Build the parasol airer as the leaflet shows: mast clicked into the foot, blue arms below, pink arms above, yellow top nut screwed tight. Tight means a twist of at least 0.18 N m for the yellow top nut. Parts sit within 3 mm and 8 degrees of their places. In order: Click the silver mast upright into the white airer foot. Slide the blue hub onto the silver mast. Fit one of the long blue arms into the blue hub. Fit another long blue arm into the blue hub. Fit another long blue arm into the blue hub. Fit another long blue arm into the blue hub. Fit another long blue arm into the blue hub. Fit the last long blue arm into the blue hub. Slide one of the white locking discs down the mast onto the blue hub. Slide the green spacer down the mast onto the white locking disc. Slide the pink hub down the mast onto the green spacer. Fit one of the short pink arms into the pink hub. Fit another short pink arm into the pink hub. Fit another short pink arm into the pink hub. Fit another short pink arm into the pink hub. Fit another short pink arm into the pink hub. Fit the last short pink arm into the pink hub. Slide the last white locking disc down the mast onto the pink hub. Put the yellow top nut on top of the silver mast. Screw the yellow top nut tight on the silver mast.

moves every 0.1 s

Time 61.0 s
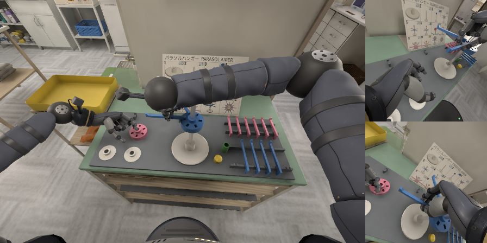C551 R488601339499600502510498599004t515536625i524555626m507555626r490543556l478542551e567545319 L448622334567560457458483411038t515490624i515417626m506456574r490460566l479461560e373584261 E500551

R500499500t500498500i500502500m500501500
R500499500t500497500i500503500m500503500
R500498500t500497500i500504500m500504500
R500496500t500493500i500509500m500510500r500499502l500499501
R500488501t500491500i500512500m500513500r500500504l501497503
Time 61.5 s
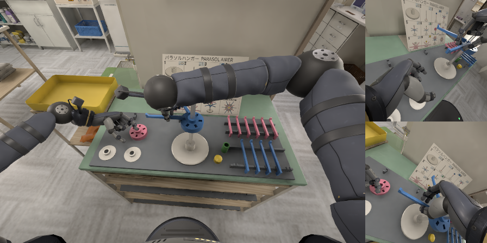C551 R488599339499600502510498600017t515530625i524562626m507562626r490543557l478541551e567545319 L448621334567560457458482411038t515490624i515417626m506456574r490460566l479461560e373584261 E500551

R501479504499502500500m500510499r500499504l501498505
R503472519499507500500
R506471534498511499500i499501500r500497504l500500502e495483498
R518476540498514499500r500498504l500500503e503484497
R532483538500516500500r500499504l500500503
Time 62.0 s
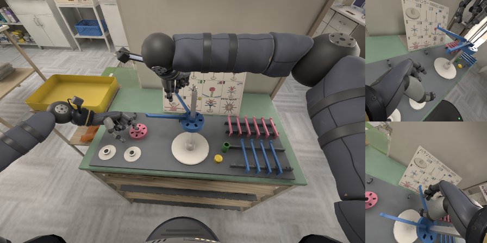C551 R494586354500600499528500596030t515524625i524569626m507569625r490540564l479539557e567537318 L448621334567560457458483411038t515490624i515417626m506456574r490460566l479461560e373584261 E500551

R545491530500516500500r500500502
R552499521500515500500r500500502l500500502
R556506510501515500500
R556512502501515500500e538506490
R554517494500515500500e538508488
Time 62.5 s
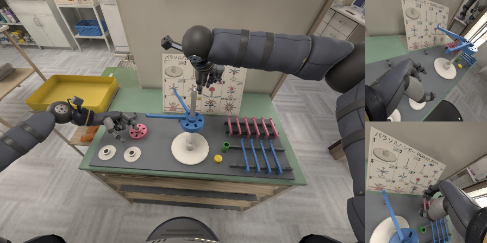C551 R522588361500600500554500584030t515524625i523569626m507569625r490540566l478539559e583539315 L448621334567560457458483411038t515490624i515417626m506456574r490460566l479461560e373584261 E500551

R552520488500514500500e537509486
R550523484500514499500
R549524481500515499500
R547526479499515500500e530504482
R545527478499515500500e530500480
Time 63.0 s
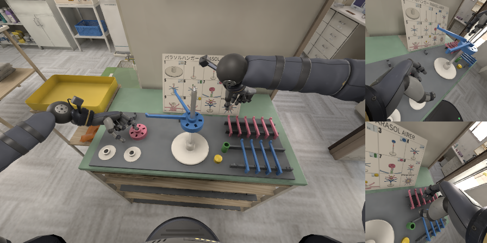C551 R549601352500600500575500566030t515524625i523569626m507569625r490540566l478539559e603544306 L448621334567560457458482411038t515490624i515417626m506456574r490460566l479461560e373584261 E500551

R544526476500516500500e527506480
R543527475500516500500
R543528474499516500500
R542528474499517499500
R541528473500517499500
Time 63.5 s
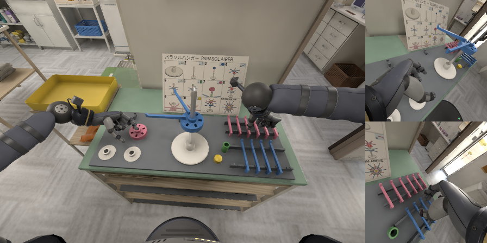C551 R572616338500600500591500540030t515524625i523569626m507569625r490540566l478539559e617550294 L448621334567560457458482411038t515490624i515417626m506456574r490460566l479461560e373583261 E500551

R540528473500518500500e520512475
R539528473500519500500e519508475
R538528473500519500500
R535527474499519500500
R531524477499519500500
